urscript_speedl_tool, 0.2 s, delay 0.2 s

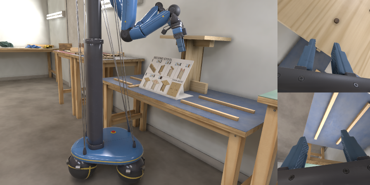R 258 44 1197, 28 95 -13, 35 3 94, 67. L 292 -120 1795, 58 76 -30, -44 -2 -90, 34. Base. Camera 1089, 1 26 97, 100 -4 0

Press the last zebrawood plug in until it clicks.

speedl(in_tool([0.000, 0.000, 0.000, 0.00, 0.00, 0.00]), a=5) # right
rq_move(72) # right
speedl(in_tool([-0.155, -0.069, -0.134, 0.30, -0.18, -0.25]), a=5) # left
rq_move(163) # left
set_base([0.000, 0.000, 0.00])
